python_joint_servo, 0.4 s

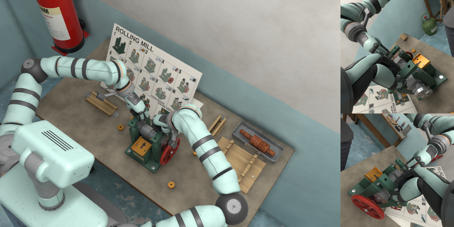R joints 90 59 -60 105 133 -76 -4, 467 -58 196, -1 0 -100, 0 100 0, 17, tips 13 25 104, 18 54 105, 3 55 105. L joints 90 56 -60 105 131 -76 -2, 467 45 197, 0 0 -100, 0 100 0, 17, tips 13 -23 104, 18 -52 105, 4 -52 106. Torso joints 201. Base. Camera 16 -444 1335, 40 31 -86, 60 -80 -1
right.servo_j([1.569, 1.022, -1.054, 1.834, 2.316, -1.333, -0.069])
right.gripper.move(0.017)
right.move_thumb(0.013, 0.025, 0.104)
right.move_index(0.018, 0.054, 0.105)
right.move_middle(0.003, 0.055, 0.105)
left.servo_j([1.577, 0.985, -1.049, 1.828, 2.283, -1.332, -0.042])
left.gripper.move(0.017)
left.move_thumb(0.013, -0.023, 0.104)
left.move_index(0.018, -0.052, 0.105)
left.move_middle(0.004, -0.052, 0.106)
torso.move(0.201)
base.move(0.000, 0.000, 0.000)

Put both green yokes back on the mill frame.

right.servo_j([1.566, 1.025, -1.053, 1.840, 2.312, -1.329, -0.068])
right.gripper.move(0.002)
right.move_thumb(0.014, 0.040, 0.100)
right.move_index(0.017, 0.045, 0.102)
right.move_middle(0.003, 0.049, 0.103)
left.servo_j([1.573, 0.984, -1.048, 1.829, 2.285, -1.333, -0.049])
left.gripper.move(0.002)
left.move_thumb(0.015, -0.039, 0.099)
left.move_index(0.017, -0.043, 0.102)
left.move_middle(0.004, -0.046, 0.103)
